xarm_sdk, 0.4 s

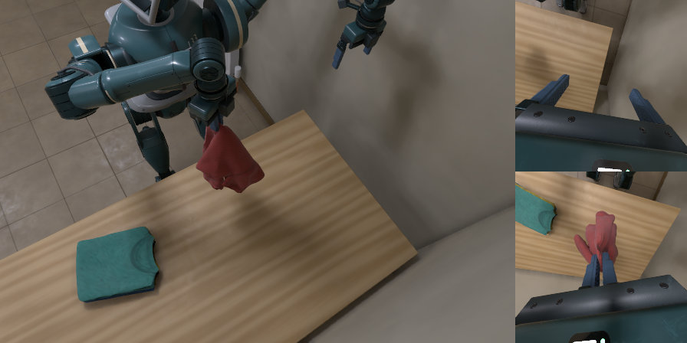R 431 -31 1305, 3 4 -100, -44 90 2, 7. L 389 443 1257, 0 0 -100, 0 100 0, 110. Base. Camera 846 -243 2010, -33 29 -90, 53 85 8
right.set_servo_cartesian([431.5, -31.1, 1305.4, 178.8, 2.6, -154.1])
right.set_gripper_position(56)
left.set_servo_cartesian([389.3, 442.9, 1256.7, -180.0, 0.0, -179.9])
left.set_gripper_position(850)
base.move(0.0, 0.0, 0.0)

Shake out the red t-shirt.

right.set_servo_cartesian([432.1, -34.2, 1309.3, 179.8, 4.4, -149.3])
right.set_gripper_position(57)
left.set_servo_cartesian([389.2, 442.9, 1256.9, -180.0, 0.1, -179.9])
base.move(-0.2, -0.2, 0.0)
